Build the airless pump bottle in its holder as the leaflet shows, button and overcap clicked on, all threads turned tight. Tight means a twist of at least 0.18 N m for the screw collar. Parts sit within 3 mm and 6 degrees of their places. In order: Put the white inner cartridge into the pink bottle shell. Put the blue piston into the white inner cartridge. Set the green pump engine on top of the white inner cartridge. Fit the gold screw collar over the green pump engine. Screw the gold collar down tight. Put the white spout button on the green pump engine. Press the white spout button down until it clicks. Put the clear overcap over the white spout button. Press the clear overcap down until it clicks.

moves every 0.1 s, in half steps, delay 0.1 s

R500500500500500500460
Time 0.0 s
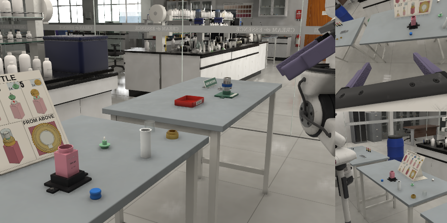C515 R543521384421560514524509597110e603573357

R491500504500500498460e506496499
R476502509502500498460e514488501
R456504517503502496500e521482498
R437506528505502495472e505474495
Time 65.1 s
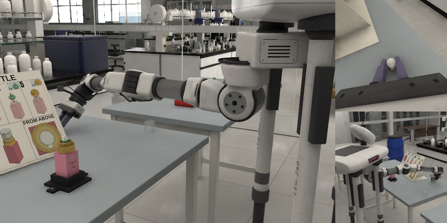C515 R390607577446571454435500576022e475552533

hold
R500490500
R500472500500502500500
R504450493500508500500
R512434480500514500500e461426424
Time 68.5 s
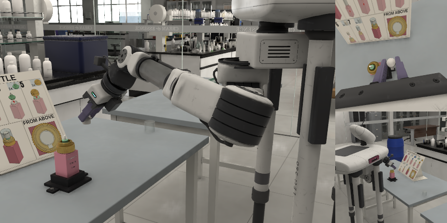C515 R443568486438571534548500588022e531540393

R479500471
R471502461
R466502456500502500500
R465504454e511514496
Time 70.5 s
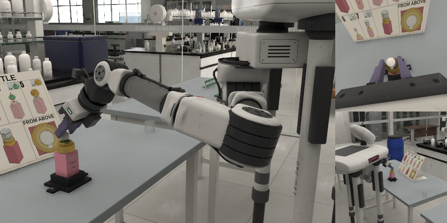C515 R432574472438570535550500587032e534549392

R498480502
R495474503
R495476503
R498484502
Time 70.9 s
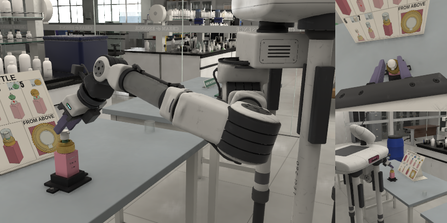C515 R432571472438570535549500587032e533547392

hold
hold
R500500500500500500477
hold
hold
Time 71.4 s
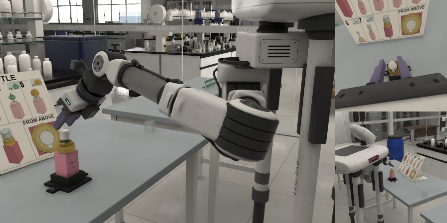C515 R431569472438570535550500587032e533546392

hold
hold
hold
hold
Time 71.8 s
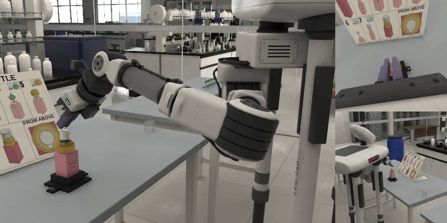C515 R431569472438570535550500587008e533546392

R500504500
R500512500
R500518500
R500522500
R500526498e502500502
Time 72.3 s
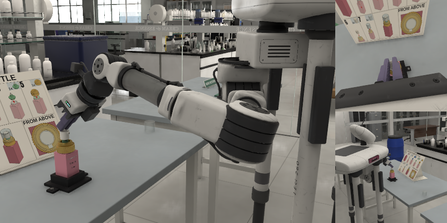C515 R431571472438570535550500587008e533547392

R498532500e500500502
R498536500e495504503
Re493506503
hold
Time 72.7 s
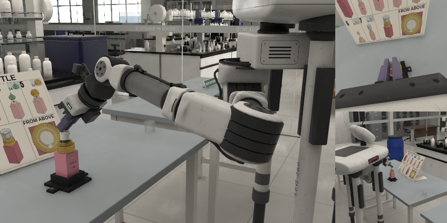C515 R431571472436568536549501587008e534548392

hold
hold
R498540502
R498544502
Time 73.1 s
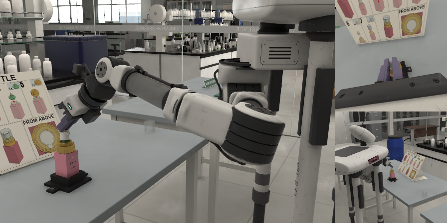C515 R431571472436568536549501587008e535548392

hold
hold
hold
R498526500
R502506498494500489540
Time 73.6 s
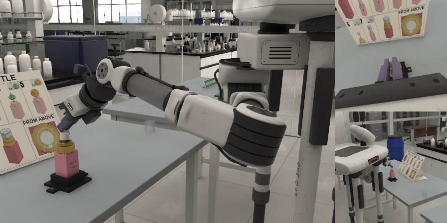C515 R432571472435567537550501587008e535549392

R502488500496500491540
R505472505497502495540
R514470523498508498540
R519486545499514496540
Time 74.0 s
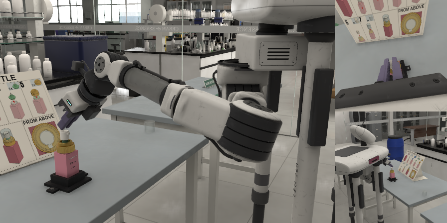C515 R432568472438570535550500587012e534546392

R528502571497518495540e466486507
R534510591497522495528e457482509
R542516601496522497500e448484516
R544522603496522497500e443486519
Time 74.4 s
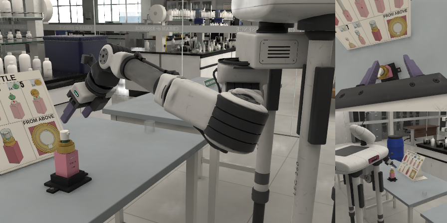C515 R438567485445573541560500580069e527542394

R544522603498520498500e437482526
R544522603498520498500e433484529
R546522604498520498500e427482536
R546524602498518498500
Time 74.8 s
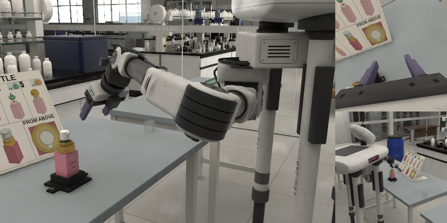C515 R447571506453574547571500570069e515539399

R547522600498518498500
R549522600498516498500
R549522600498516500500e417484564
R549522600500516500500e421480573
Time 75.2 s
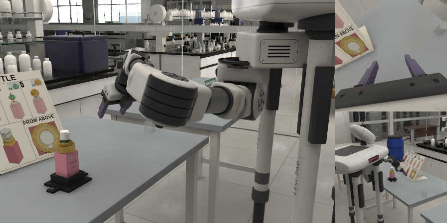C515 R457576527461576552579500561069e498536409

R551522599500516500500e422486580
R553522597500514498500
R553524597500514498500
R553524597500514500500
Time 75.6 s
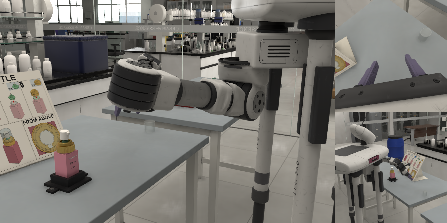C515 R467581548467577555586500552069e481533425

R554522595500514500500
R554522593500512500500
R551522586500512500500
R548520575500512500500
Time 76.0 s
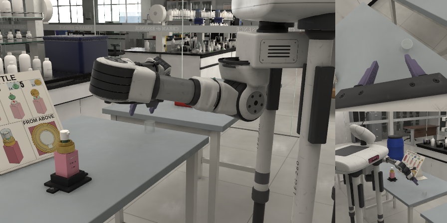C515 R477585565472577557590500544069e468533448

R534516554500510500500
R522512533500508500500
R509506514
R503502505
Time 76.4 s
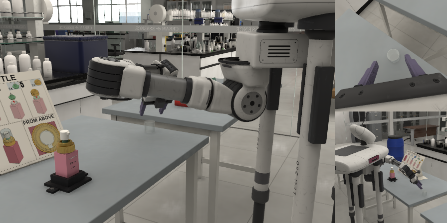C515 R486589579477577559593500537069e463535463

hold
hold
R496514511
R491530525
R488544530
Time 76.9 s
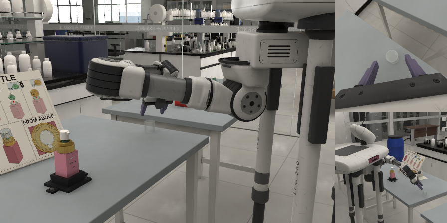C515 R486591581477577559593500536069e462535464

R488548526
R492544519
R496534511
R497520505
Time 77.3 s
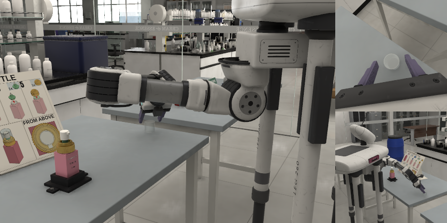C515 R484599586477577559593500536069e461541470

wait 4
R500500500500500500469
hold
hold
hold
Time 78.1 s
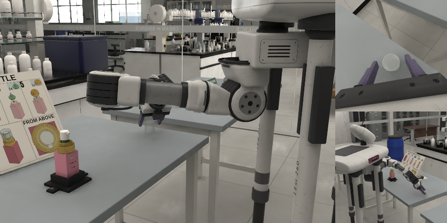C515 R483602587477577559593500536069e460543471

hold
hold
hold
hold
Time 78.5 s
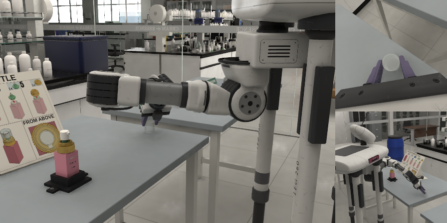C515 R483602587477577559593500536042e460543471

R500496500500500500495
R498480498500498500500
R496462491500492500500
R482452470500482500500e509462477
R464450448498474500500
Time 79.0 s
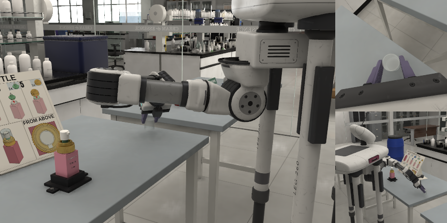C515 R483599586476577559592500538042e461541470

R452452427498468498500
R448456416498464498500
R447462409498464498500
R448466405498464500500
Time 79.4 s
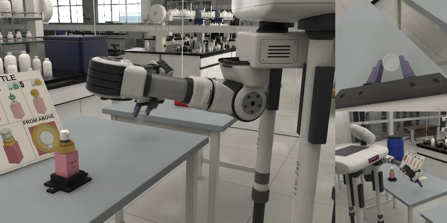C515 R474589572465578552582499557042e464533458

R449468403498466500500
R451468402498468500500e545472420
R455468401498468500500e549476420
R457468401500468500500e553484423
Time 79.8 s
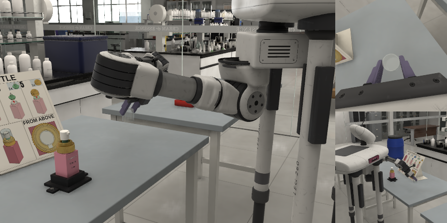C515 R464582553454579541566500575042e472529441

R460468400500468500500
R460468398498470500500
R464466398500470500500
R464466398500470500500
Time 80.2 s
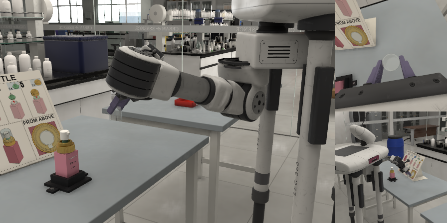C515 R455575532446579529547500588042e484526425

R468466397500470502500e568490441
R470464398500470502500e571488445
R475464397500470502500
R477466397500470502500
